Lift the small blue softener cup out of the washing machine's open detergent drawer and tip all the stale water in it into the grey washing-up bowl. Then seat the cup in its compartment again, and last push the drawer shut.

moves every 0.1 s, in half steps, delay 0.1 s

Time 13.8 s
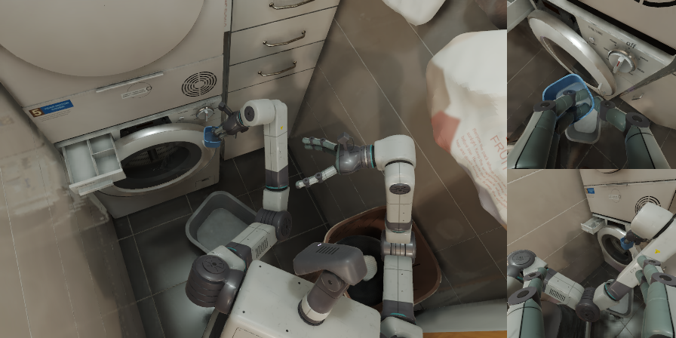C565 R553719361414550510524523594126t500425646i512574647m488574647e636771317 L497783422450584522552509585001t500508644i512489646m488491646e542793339

L608532523500510500500t500481489i500521489m500517492e499510492
L606534525500512500500t500478487i500523487m500519490e500506493
L606542525500512500500t500475485i500526486m500521489e506502492
L605544524501512498500t500474484i500527485m500522488e501500498
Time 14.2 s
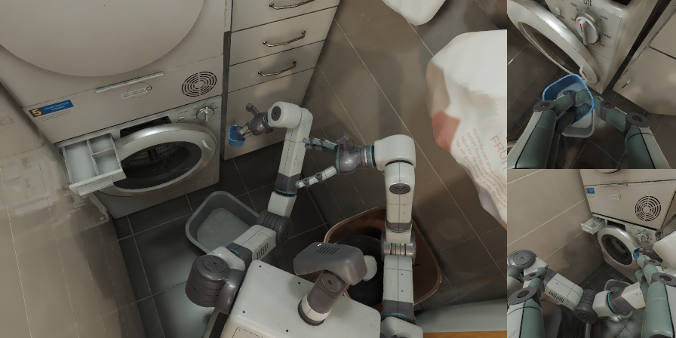C565 R553718361414550510524523594126t500425646i512574647m488574647e635771317 L519791428451584525558510581001t500508644i512489646m488491646e542795336

L603548523501512498500e504498498
L597552521501512498500t500477486i500524487m500520490e506494499
L598558519501512498500t500474484i500527485m500522488e500496503
L592562517500512500500e498496506
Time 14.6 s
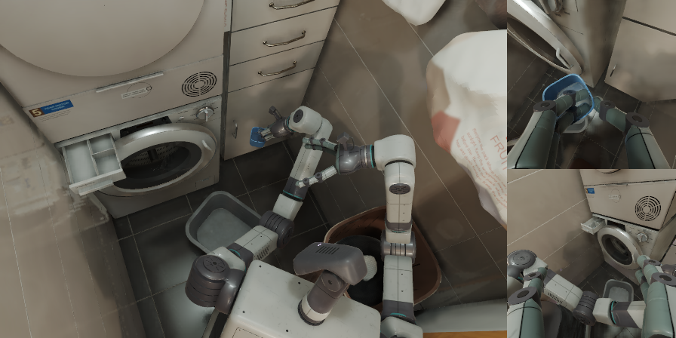C565 R553719361414550510524523594126t500425646i512574647m488574647e635771317 L539802433454584529565509576001t500508644i512489646m488491646e544795334

L589570515500514500500e497496508
L585576514501514498500e496494509
L576582512501514498500e498494509
L571588509501514498500
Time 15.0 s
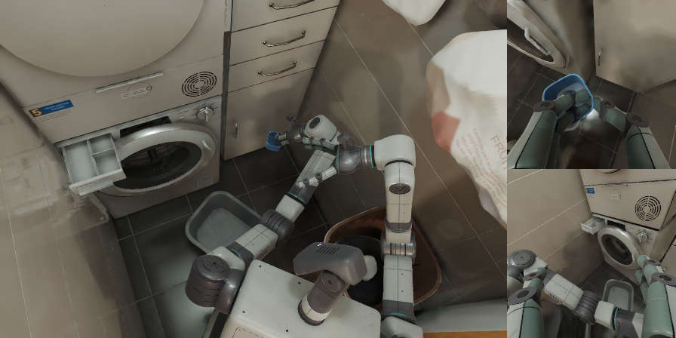C565 R553719361414550510524523594126t500425646i512574647m488574647e635771317 L557818437456584533571510570001t500508644i512489646m488491646e543795335

L564592505501514498500
L554600501500516500500e493498510
L542606497500516500500e488504509
L529610492500514500500e489506504
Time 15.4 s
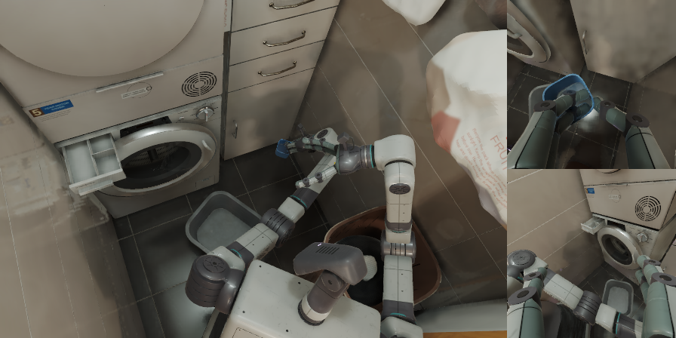C565 R553719361414550510524523594126t500425646i512574647m488574647e636771317 L570838438460584537578510562001t500508644i512489646m488491646e544794336

L520610487501514498500e492510497
L508610483501516498500e489516494
L494606478501514498500
L483608472500514500500
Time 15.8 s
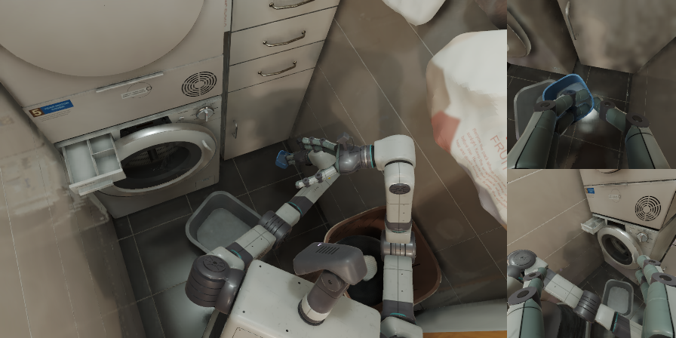C565 R553719361414550510524523594126t500425646i512574647m488574647e635771317 L573862436464584541584509554001t500508644i512489646m488491646e542798334

L470606470500514500500
L462600467500512500500t500479488i500523487m500518491
L453596462500512500500t500483491i500520489m500515493
L446592462502512501500
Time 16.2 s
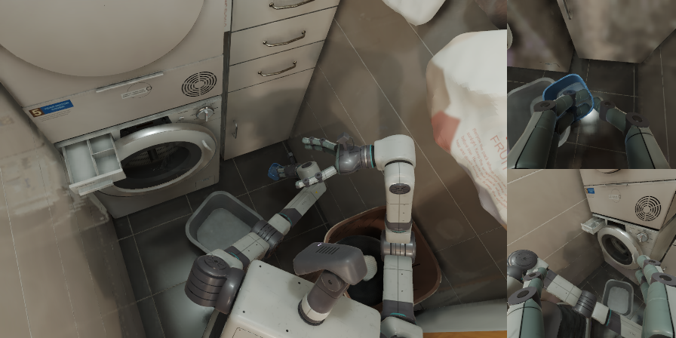C565 R553719361414550510524523594126t500425646i512574647m488574647e635771317 L567885430468584544588509547001t500508644i512489646m488491646e536807329

L440590460503510500500
L436584459501510498500
L432580457500510500500
L425580456500510500500
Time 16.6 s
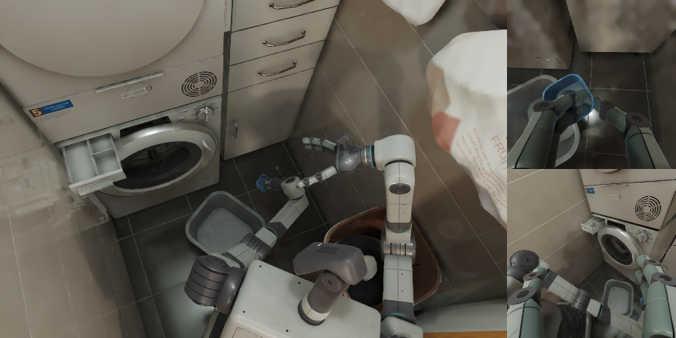C565 R553718361414550510524523594126t500425646i512574647m488574647e635771317 L554904423472584546591509540001t500508644i512489646m488491646e527818321

L422576457502508501500
L422568457500508500500
L430558460500506500500
L436548465500506500500
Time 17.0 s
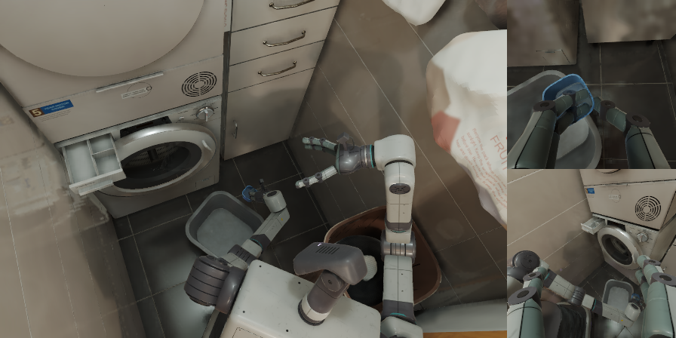C565 R553719361414550510524523594126t500425646i512574647m488574647e635771317 L539920414475584548594509534001t500508644i512489646m488491646e516826312

L453534472
L464522481502502501500
L484508488
hold
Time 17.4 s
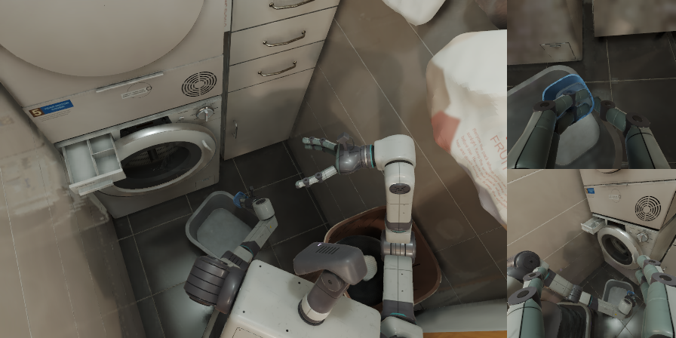C565 R553719361414550510524523594126t500425646i512574647m488574647e635771317 L529927409475584549594509532001t500508644i512489646m488491646e509829307

hold
L500494500
L500494500500500500500
L500488497502500494500
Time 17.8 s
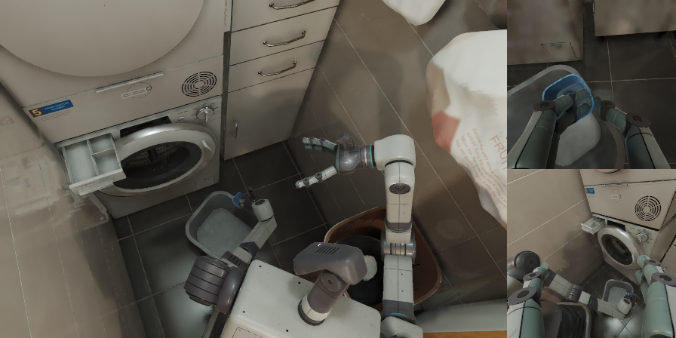C565 R553719361414550510524523594126t500425646i512574647m488574647e635771317 L529927409475584549594509532001t500508644i512489646m488491646e509829307

L502482494506498485500
L502474491511498476500
L502464491515496466500e485514441
L497456488521494458500e481512428
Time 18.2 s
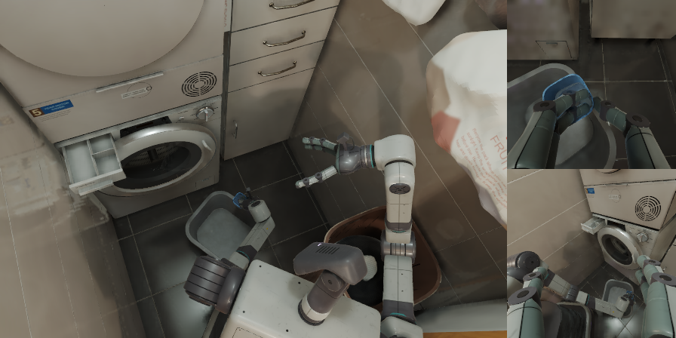C565 R553719361414550510524523594126t500425646i512574647m488574647e635771317 L530924408486584553594495533001t500508644i512489646m488491646e506831301

L495454486526494452500t500481490i500522489m500517492
L494452485527494450500t500478488i500524487m500519490
L492452484526494449500t500476486i500526486m500521489e474502438
L490456480526494452500t500474484i500527484m500522488e481500443
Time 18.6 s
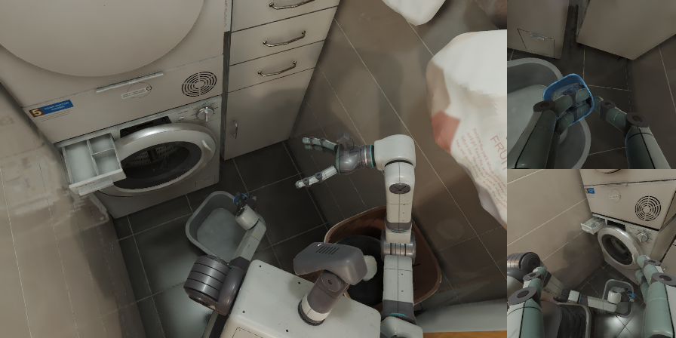C565 R553719361414550510524523594126t500425646i512574647m488574647e635771317 L529915406510574566585459533001t500508644i512489646m488491646e500833285

L487458478528494453500e480498447
L487464478525494456500e478496459
L487468480522494461500e477496470
L488472479522496464500
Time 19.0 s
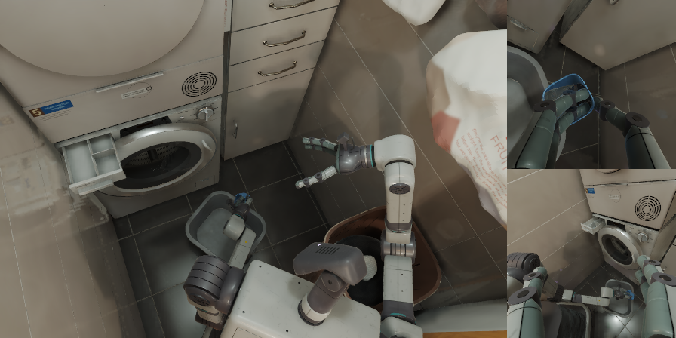C565 R553719361414550510524523594126t500425646i512574647m488574647e636771317 L527908402528555579565429527001t500508644i512489646m488491646e495832273

L488474479521496466500
L488478479521496466500e453498492
L488478479522496467500t500480489i500524487m500518491e448498499
L488480476521496468500t500483492i500521490m500515493e444496508
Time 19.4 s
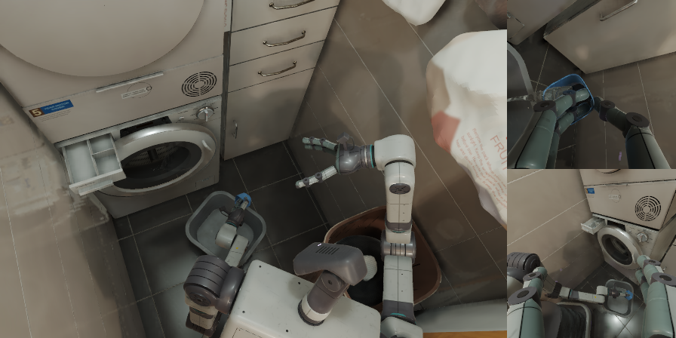C565 R553719361414550510524523594126t500425646i512574647m488574647e636771317 L525903399537534587544412516001t500508644i512489646m488491646e488832269

L488482476520496467500e452496514
L487482478521496468500i500521489e463498520
L488486476521496468500
L488486476522496467500
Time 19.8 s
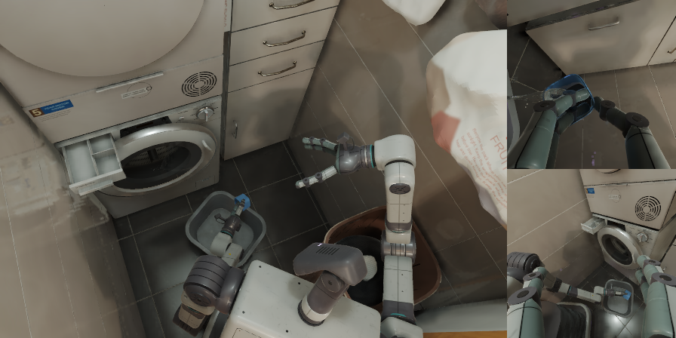C565 R553719361414550510524523594126t500425646i512574647m488574647e636771317 L522899394539512591522403503001t500508644i512489646m488491646e478831270

L488486476524496465500
R504496495 L488488476526496465500
L488488473528494463500
L489490472528494463500
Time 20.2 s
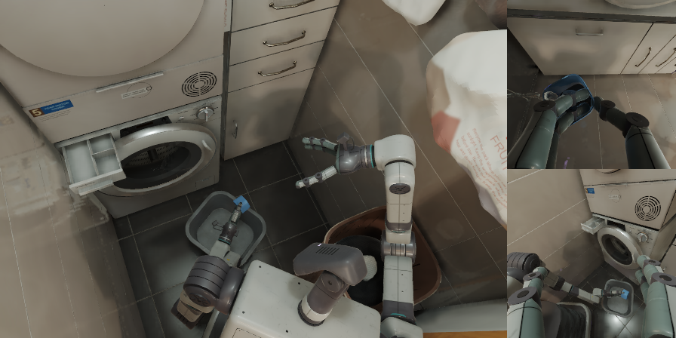C565 R553719361414550510524523594126t500425646i512574647m488574647e636771317 L519897389535484592495401485001t500508644i512489646m488491646e477832278

L492492474526496465500
L496492479520498473500e530506563
L495492486513496482500t500479489i500523488m500518491e509502554
L493494492509498492500t500482491i500521490m500515493e501500536
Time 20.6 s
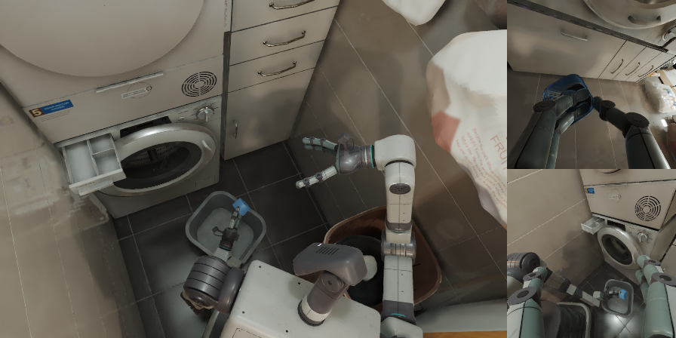C565 R553719361414550510524523594126t500425646i512574647m488574647e636771317 L517896384528466590477407471001t500508644i512489646m488491646e483833286

Le505500516
Li500521489
hold
hold
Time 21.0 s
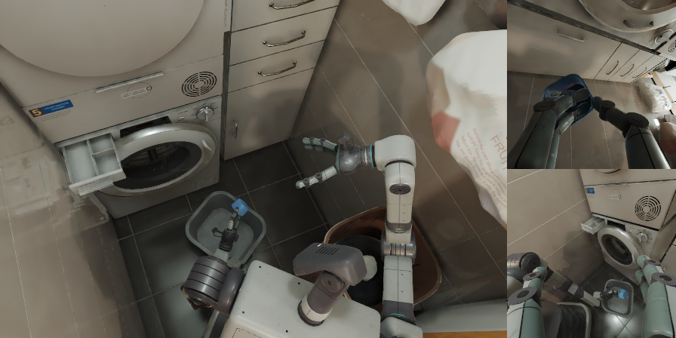C565 R553719361414550510524523594126t500425646i512574647m488574647e636771317 L517896384527462589475408469001t500508644i512489646m488491646e483833290

L501494498
hold
hold
hold
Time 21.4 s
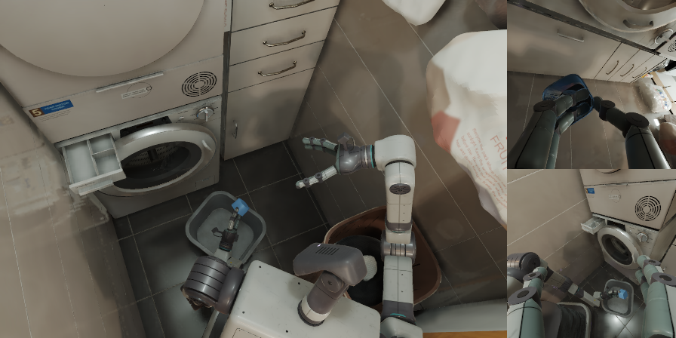C565 R553719361414550510524523594126t500425646i512574647m488574647e636771317 L517896384527462589475408469001t500508644i512489646m488491646e483833290

hold
hold
hold
hold
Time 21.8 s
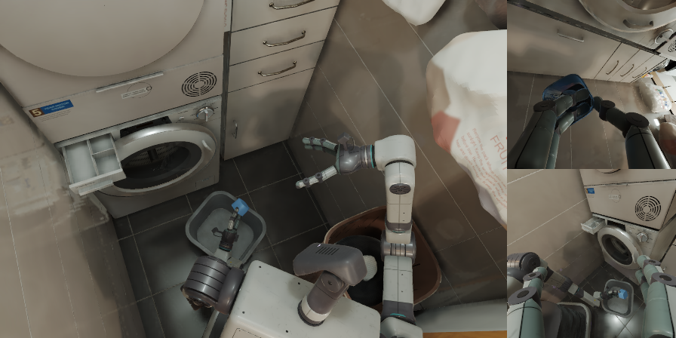C565 R553718361414550510524523594126t500425646i512574647m488574647e636771317 L517896384527462589475408469001t500508644i512489646m488491646e483833290

hold
hold
hold
hold
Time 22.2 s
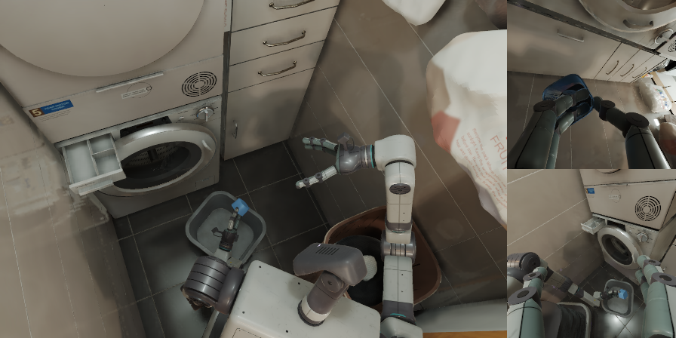C565 R553718361414550510524523594126t500425646i512574647m488574647e636771317 L517896384527462589475408469001t500508644i512489646m488491646e483833290

hold
hold
hold
hold
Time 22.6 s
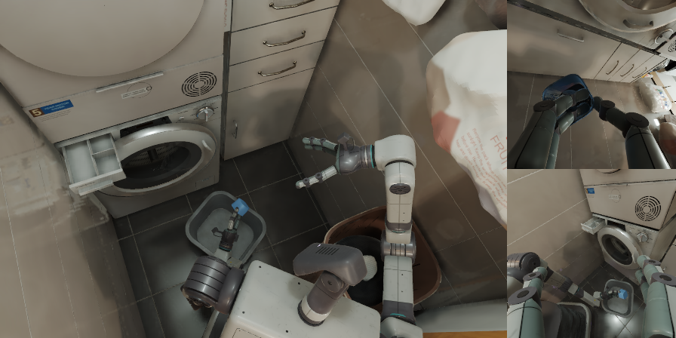C565 R553718361414550510524523594126t500425646i512574647m488574647e636771317 L517896384527462589475408469001t500508644i512489646m488491646e483833290

hold
hold
hold
hold
